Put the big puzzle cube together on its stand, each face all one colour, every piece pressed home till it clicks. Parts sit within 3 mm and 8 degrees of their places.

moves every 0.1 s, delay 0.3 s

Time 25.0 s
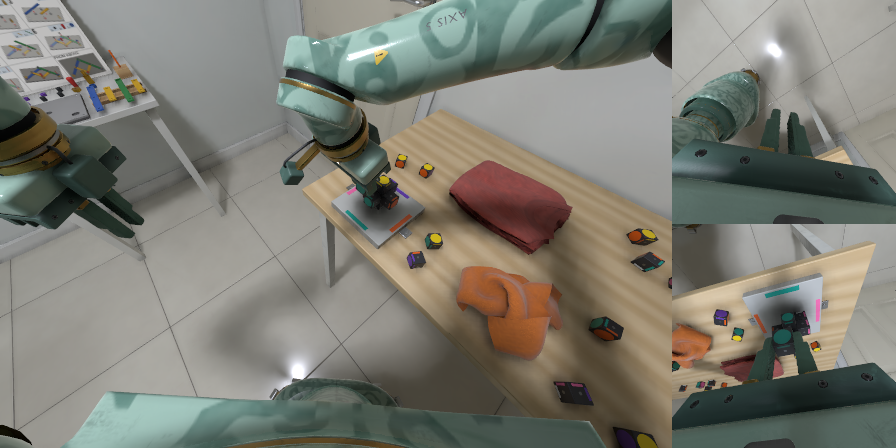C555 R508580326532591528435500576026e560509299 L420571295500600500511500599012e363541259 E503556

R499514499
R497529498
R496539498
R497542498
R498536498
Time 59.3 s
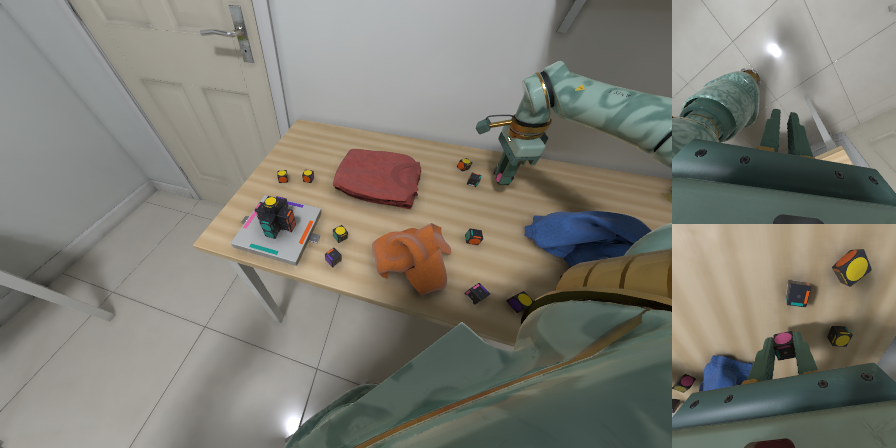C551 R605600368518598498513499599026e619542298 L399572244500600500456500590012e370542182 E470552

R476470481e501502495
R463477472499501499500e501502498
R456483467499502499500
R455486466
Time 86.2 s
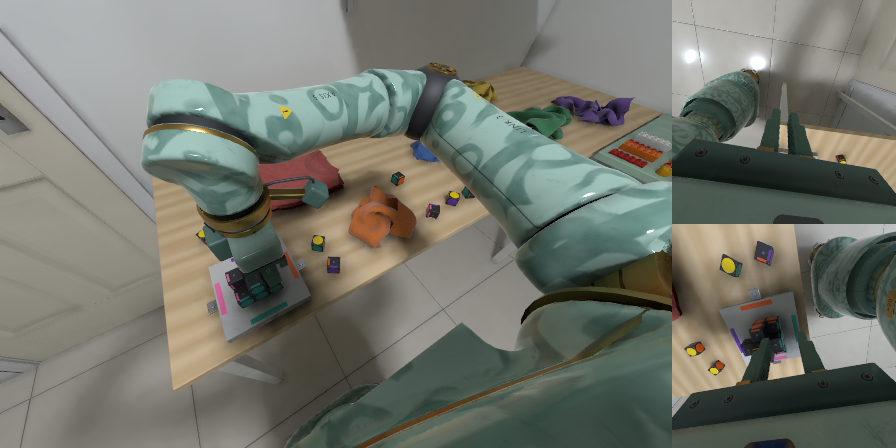C551 R472584294501600500553500415036e534538336 L399572244500600500456500590012e371542182 E470552

R546504534502495498500
R546504535501495498500
R547504535501495497500e557492487
R546505535502495497500
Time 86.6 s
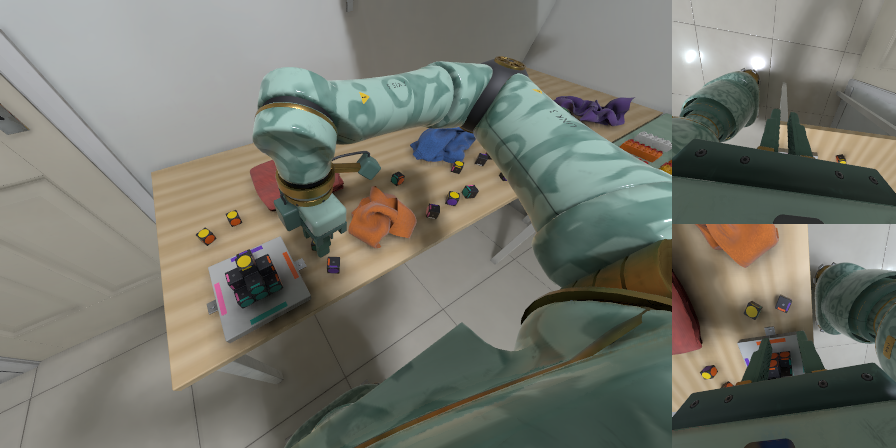C551 R491586309502600502558501419036e560537337 L399572243500600500456500590012e370542182 E470552

R546505535502495498500
R546504535502495498500
R546504536502495498500
R545504536502495498500
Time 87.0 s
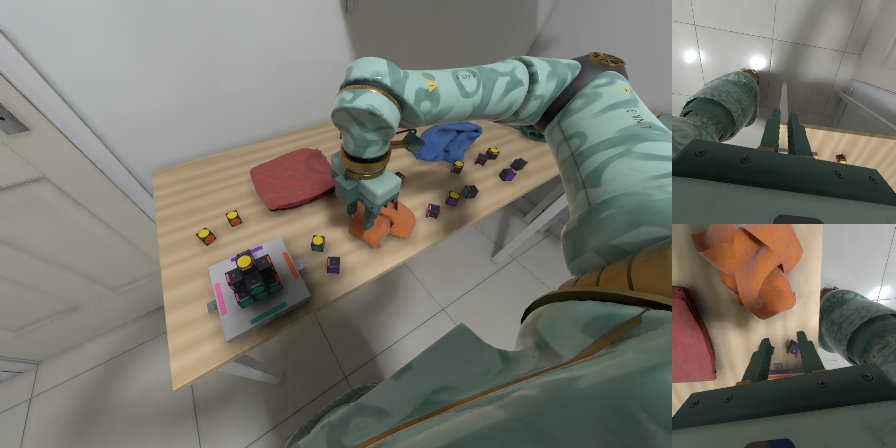C551 R511588325504600504565500424036e584536330 L399572244500600500456500590012e370542182 E470552

R545504535502495498500
R546505536502495498500
R547505536502495498500
R546504536502495497500
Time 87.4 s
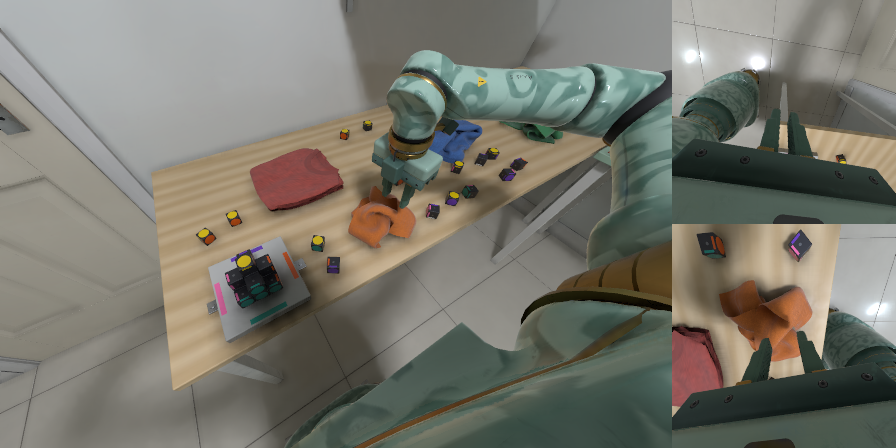C551 R531590341506600506570500429036e601537320 L399572244500600500456500590012e370542182 E470552

R545504536502496497500
R546505537502496498500
R546504537502495499500
R546504537503495498500
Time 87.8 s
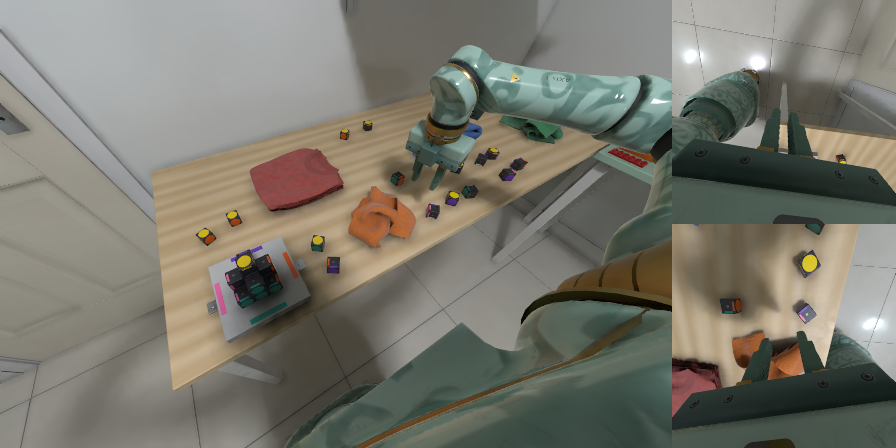C551 R553593359508599509576500435036e609538312 L399572244500600500456500590012e370542182 E470552

R547505537503495498500
R546505537502495498500
R546504537502495498500
R546504537503495499500
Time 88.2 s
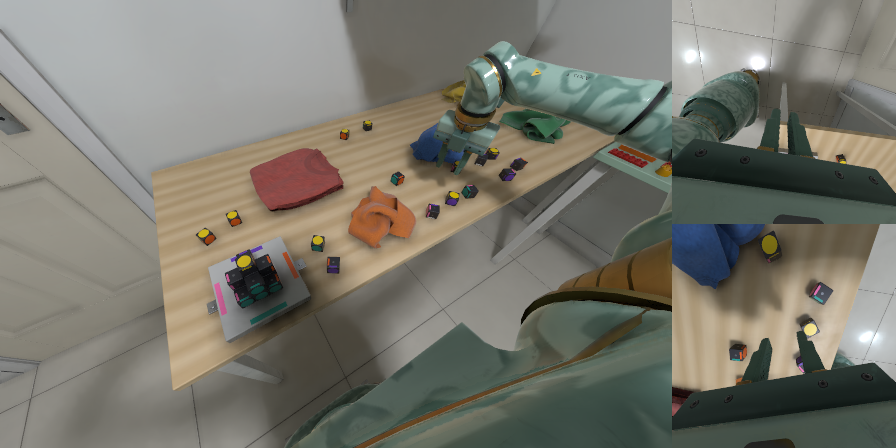C551 R571595373509599512580500440036e611539309 L399572244500600500456500590012e370542182 E470552

R546505537503495499500e490498513
R546506538503495498500e483498519
R544505536503495498500e478500523
R534509527502496498500
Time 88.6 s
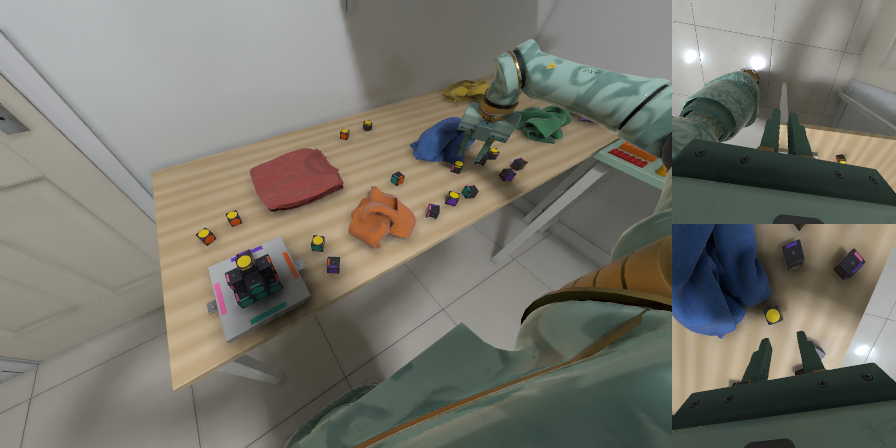C551 R591598389509599514584500446036e608539313 L399572244500600500456500590012e370542182 E470552

R520510516502498499500
R510507508
R503502503501499499500
hold
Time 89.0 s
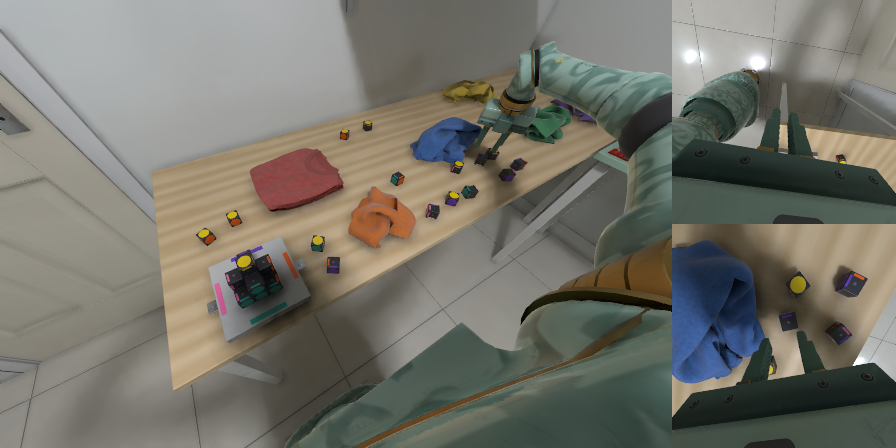C551 R608602403509598518588500452036e599540321 L399572244500600500456500590012e370542182 E470552

hold
hold
hold
R500499500
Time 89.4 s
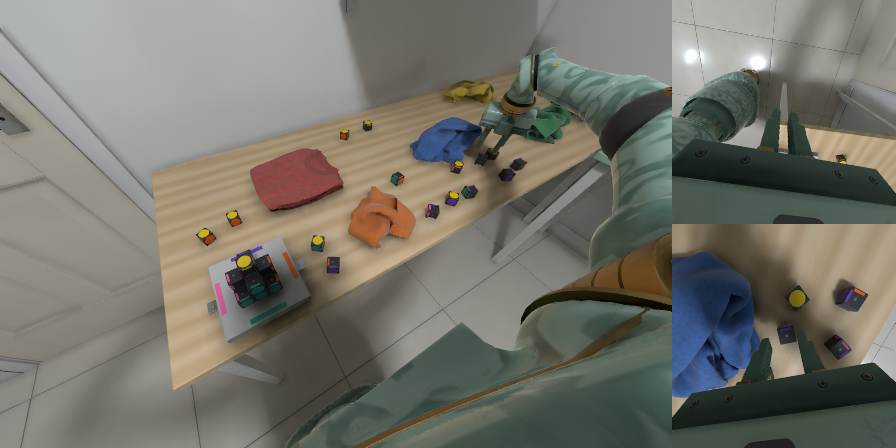C551 R609602404510598519588500453036e599541321 L399572244500600500456500590012e370542182 E470552

hold
R499499500
hold
R500499500
hold
R500501500
R502510499
R504519499500501500500
R504521500
